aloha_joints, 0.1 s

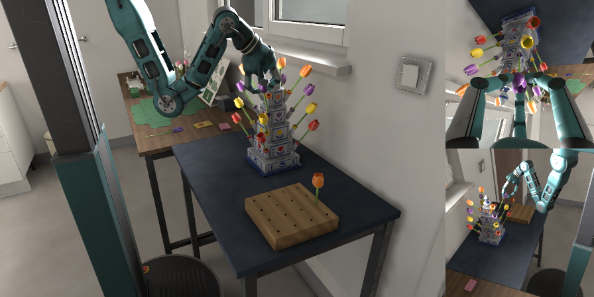R joints 23 10 136 16 -102 -139, 449 -34 355, 29 51 -81, -77 63 11, 25, tips 0 -21 153, 17 10 153, -18 10 152. Torso joints 845. Base. Camera 138 -882 608, 18 87 -46, 97 -23 -7
[0.409, 0.182, 2.378, 0.283, -1.786, -2.432, 0.17, 0.000, -0.021, 0.153, 0.017, 0.010, 0.153, -0.018, 0.010, 0.152, 0.845, 0.000, 0.000, 0.000]

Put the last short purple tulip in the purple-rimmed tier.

[0.374, 0.152, 2.338, 0.251, -1.720, -2.436, 0.06, 0.000, -0.019, 0.152, 0.014, 0.008, 0.152, -0.016, 0.008, 0.151, 0.845, 0.000, 0.000, 0.000]
